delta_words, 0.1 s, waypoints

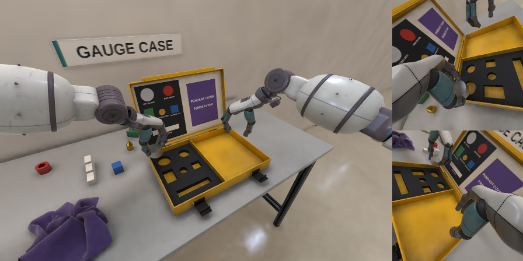R 176 410 591, 1 100 0, -90 1 43, 55, tips 22 20 153, 30 96 154, 6 96 154. L -163 428 507, -1 100 -1, -51 -1 -86, 47, tips 22 -22 153, 34 -90 154, 9 -90 155. Base. Head 0 35. Camera 541, 0 57 82, 100 0 0

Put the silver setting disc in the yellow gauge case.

R right 0 tipleft 1 open 1t500500500i500500500m500500500 L right 26 down 16 away 9 tipaway 1 ccw 4 close 14t501478496i499510498m500511497 B500500500
